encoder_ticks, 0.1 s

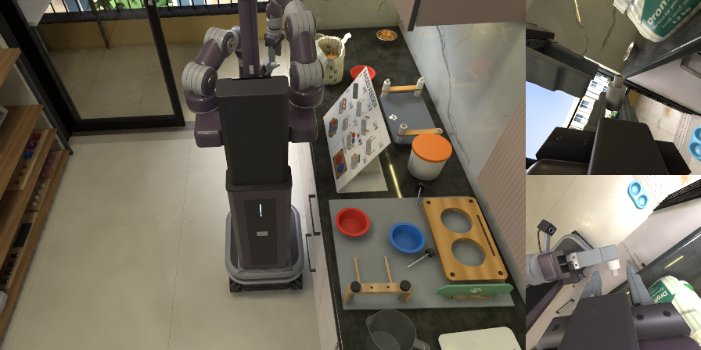R joints -11 36 25 78 0 40 -47, 510 -98 134, 2 1 -100, 85 -52 1, 46. L joints -30 67 36 80 0 -94 -75, 526 -75 77, 87 -49 0, -13 -23 -97, 26. Torso joints 788. Base. Camera -1147 -28 1260, 64 1 -77, -3 -100 -4
1918,2454,2327,2939,2051,2507,1510,46,1711,2814,2460,2958,2048,983,1196,26,788,0,0,2048

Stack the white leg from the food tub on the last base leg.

1916,2435,2322,2944,2068,2509,1648,46,1713,2813,2461,2957,2046,985,1302,17,788,0,0,2048
